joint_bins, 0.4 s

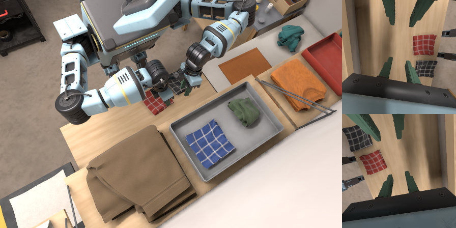R joints 130 26 -83 112 98 -87 -2, 438 -36 1084, 18 16 -97, 98 -3 18, 33. L joints 142 32 -97 113 -72 75 159, 440 65 1087, 14 -20 -97, -97 17 -18, 35. Torso joints 422. Base. Camera 746 -314 1988, -25 27 -93, 53 84 10

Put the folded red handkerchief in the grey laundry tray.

101 130 107 144 109 151 133 76 105 131 106 151 104 104 145 81 128 128 128 128
